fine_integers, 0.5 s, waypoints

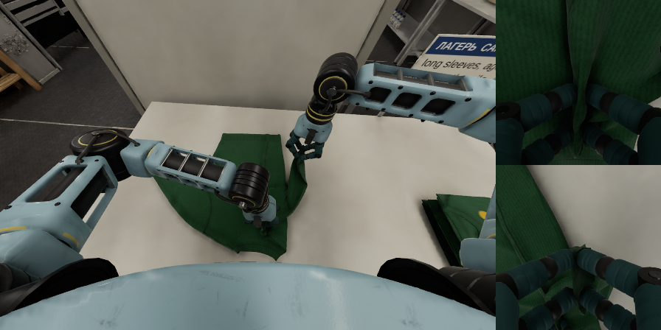R 419 -160 135, 0 0 -100, -41 -91 -1, 0, tips 18 -9 128, 19 7 127, -19 8 127, -19 -9 128. L 255 -49 26, -2 -20 -98, -8 -98 20, 0, tips 18 10 129, 19 -6 127, -19 -8 129, -19 9 129. Base. Head 0 57. Camera 123 -1 527, 54 0 -84, 0 -100 0
41933,-16036,13549,-30653,6641,-6,0,1803,-949,12824,1857,653,12693,-1857,784,12746,-1857,-853,12804,25541,-4873,2612,29326,-1264,-126,40,1804,1044,12907,1857,-616,12740,-1857,-815,12857,-1857,873,12870,0,0,0,-2,10005

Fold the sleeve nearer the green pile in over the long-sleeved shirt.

44904,-9599,12466,-28635,11047,-646,0,1858,873,11853,1857,-1820,11153,-1857,-1766,11149,-1857,1946,11005,25532,-4871,2611,29305,-1255,-129,0,1826,-958,11790,1857,1977,11031,-1857,2050,10967,-1857,-2067,10937,4,51,3,-4,10005
